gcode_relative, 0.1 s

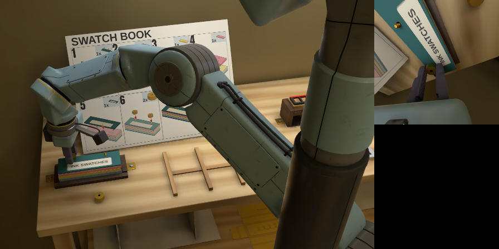R 549 440 55, 0 1 -100, -96 30 0, 19. Base. Camera -272 338 763, 77 -17 -62, -22 -98 0

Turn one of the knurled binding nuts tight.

G91 G1 X1.3 Y1.3 Z-0.1 A0.3 B0.1 C-11.6 S9.8
